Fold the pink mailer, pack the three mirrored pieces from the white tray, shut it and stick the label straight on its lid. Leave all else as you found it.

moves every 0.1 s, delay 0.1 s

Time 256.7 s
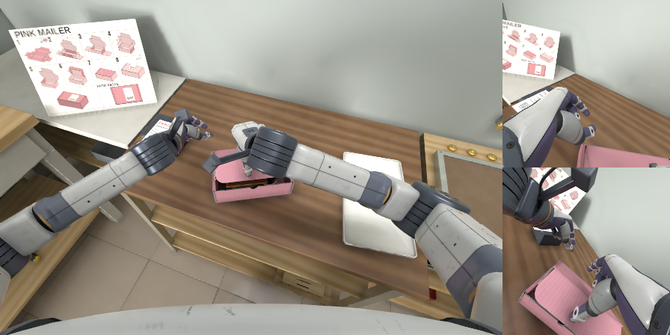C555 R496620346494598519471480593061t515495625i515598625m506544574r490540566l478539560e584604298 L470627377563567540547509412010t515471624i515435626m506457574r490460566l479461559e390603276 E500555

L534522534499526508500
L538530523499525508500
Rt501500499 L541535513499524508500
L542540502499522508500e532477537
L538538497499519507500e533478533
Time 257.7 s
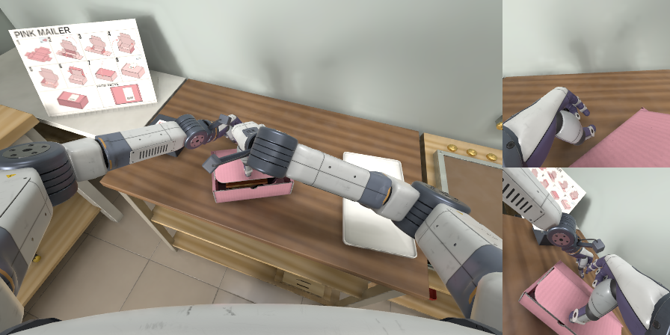C555 R496620346494598519471480593061t515495624i515598625m506544574r490540566l478539560e585604298 L497650387560580500487509401010t515471624i515435626m506457574r490460566l479461559e411585308 E500555

L501501500
hold
Rt500501501
hold
hold
hold
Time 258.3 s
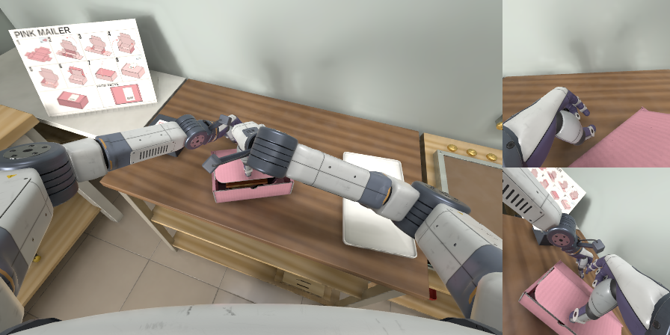C555 R496620346494598519471480593061t515495624i515598625m506544574r490540566l478539560e584604298 L497650387560580500487509401010t515471624i515435626m506457574r490460566l479461559e411585307 E500555

hold
R504505500 L502501495
R508509501501499500500 L503501491499499500500
R508510501506499502500 L501500492
R504508501510500503500 L500499496
R501507501513500504500t498500500
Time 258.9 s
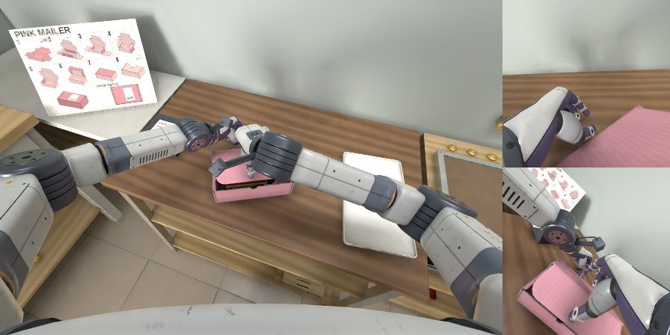C555 R498623347492597522470476592061t517495625i515598625m506544574r490540566l478539560e588606296 L498650384560580500488508401010t515471624i515435626m506457574r490460566l479461559e409588305 E500555

R501507502514500504500t497501500 L501501499
R501509502515500505500
R501510503515500505500t497503500
R501510505513500504500t497504500 Lt500502501
R501509506510500503500
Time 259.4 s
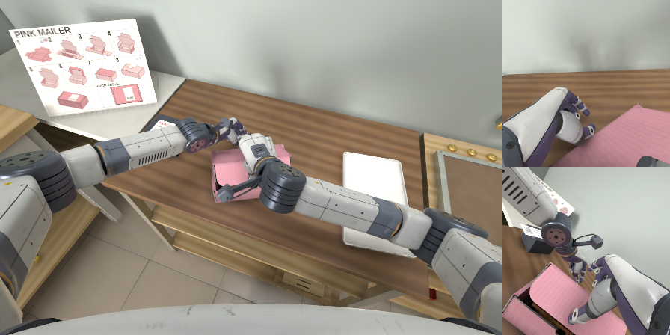C555 R498626348485588545473453584063t516492624i515598625m506544574r490540566l478539560e592611287 L497650384560580499488508401008t515469624i515435626m506457574r490460566l479461559e409588305 E500555

R500506505506499502500t497504500 Lt500503501
Rt497504500 Lt500503500
R501502502502500500500t497504501
hold
R501501502 Lt501504500
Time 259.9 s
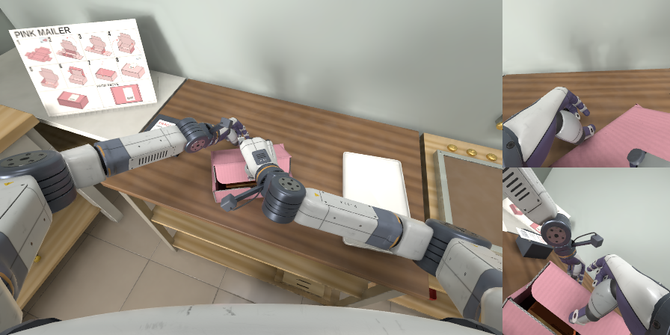C555 R498628349482583553474444579061t515494624i515598625m506544574r490540566l478539560e593614283 L498650384560580499488508401009t515470624i515435626m506457574r490460566l479461559e409588305 E500555

Rt497504501
R501501502t498502500i500494500
R501504501t500501500i500488500
R502507500i500488500 Lt500505501
R502508499501500500500i500489500 L500500500501500500500
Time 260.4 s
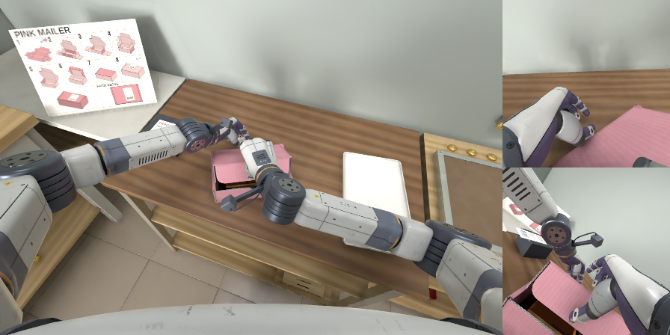C555 R498628349482583553474444579058t515495624i515592626m506544574r490540566l478539560e593614283 L498650384560580499488508401009t515470624i515435626m506457574r490460566l479461559e409588305 E500555

R502507498502500500500t500501500i500488500e503501497
R501506497t499510502i500495500m500500499r500500499l501500499
R501505497502500501500m500500498r500501498l501501498 Lt501504501
R501506496503500501500t499514501i500497500
R501506496503500501500m500499498r500500498
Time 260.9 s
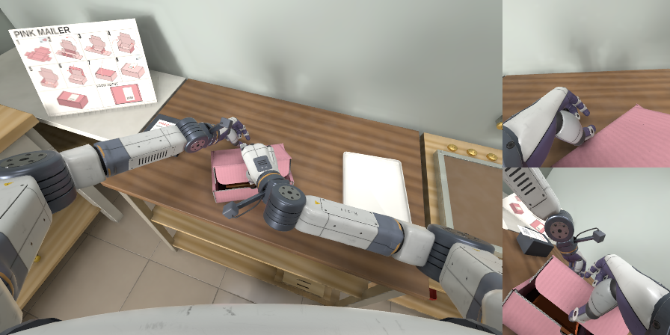C555 R499631348482582554475443578050t516497625i515579626m506544573r490540565l479539559e595614281 L498650384560580500488509401010t515471624i515435626m506457574r490460566l479461559e409588305 E500555

R501506496503500501500m500499498r500500499l500500499
R501506497504500501500t500510500i500496499r500500499
R502506497504500501500t500509500i500496499
R502506497504500502500t500509499i500496499
R502506497505500502500i500496500
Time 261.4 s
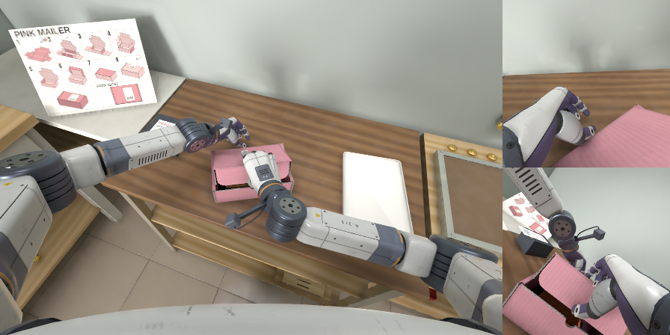C555 R499634345481579559476438575037t515506625i515574625m506544571r490541563l479540557e596616277 L497650384560580500488509401010t515471625i515435626m506457574r490460566l479461559e409588305 E500555

R502506496505500502500t500507500i501495500
R501506496505500502500t500507500i501492499
R501506496505500502500i501490499 Lt500503500
R502506496506500502500
R503505496505500502500 Lt500502500
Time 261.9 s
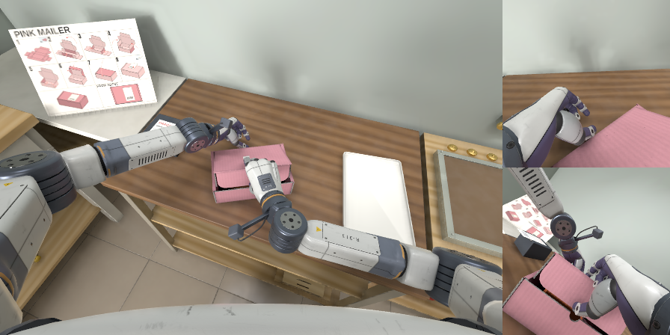C555 R500636343478572565478431569034t516510625i516575625m506543571r490541563l479540557e597619271 L497650384560580500488509401012t515473625i515435626m506457574r490460566l479461559e409588305 E500555

R508504496498500499500t499506500 Lt500501500
R514504497490500496500
R512503498480501493500t499507499i500491498r500500499e509485517
R506504497472501491500t500503500i499505500m500500504r500500502l500500502e500483530 Lt499500500
R501507496470500490500i499506500 L495498505t500499500
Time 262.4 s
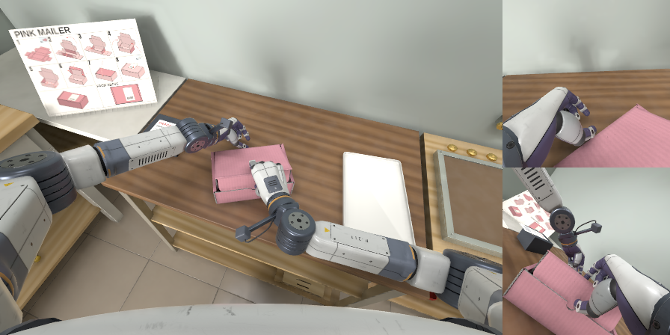C555 R505639341483583553475445580024t515517624i516570625m506543571r490540563l479540557e600614276 L497650384560580500488509401012t515473625i515435626m506457574r490460566l479461559e409589305 E500555

R499508496475499492500i499507500m500500502 L490495508
R499505498486499496500i500504500m500500501r500500502l500500501 L492495506t500498500
Rr500500501
Ri501500500 L500500500
Ri501499500
